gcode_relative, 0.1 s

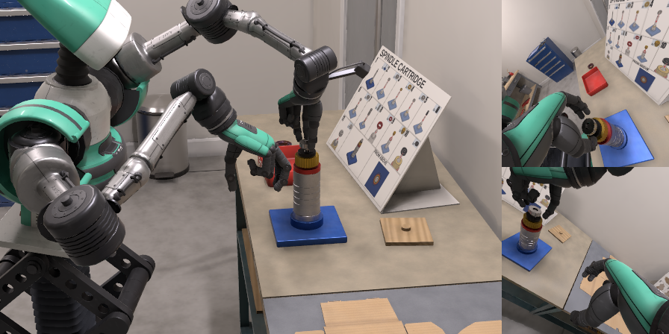R 429 -148 219, 0 0 -100, 98 19 0, 67, tips 15 6 125, 24 87 126, 6 87 126, -10 40 66, -21 39 60. L 511 88 211, 1 0 -100, 36 -93 1, 42, tips 15 -18 124, 24 -75 125, 6 -75 125, -10 -41 66, -22 -39 60. Camera 600 -1528 875, -12 91 -41, 99 12 -2

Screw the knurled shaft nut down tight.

T1 G91 G1 X0.0 Y0.0 Z0.0 A0.0 B0.0 C0.0 S66.9
T2 G91 G1 X0.4 Y-0.7 Z0.9 A-0.1 B-0.2 C2.7 S42.7
